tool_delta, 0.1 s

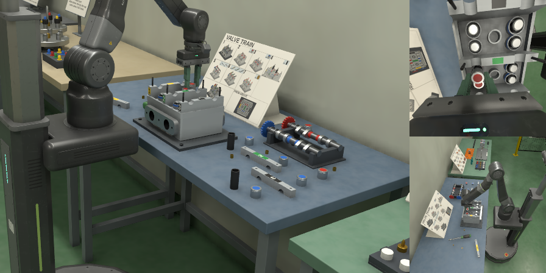R -17 537 1894, 0 100 0, -82 -1 -57, 29. Base. Camera 695, 2 36 93, 100 -5 0

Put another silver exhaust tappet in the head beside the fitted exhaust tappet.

R500500502500500500471 B500500500
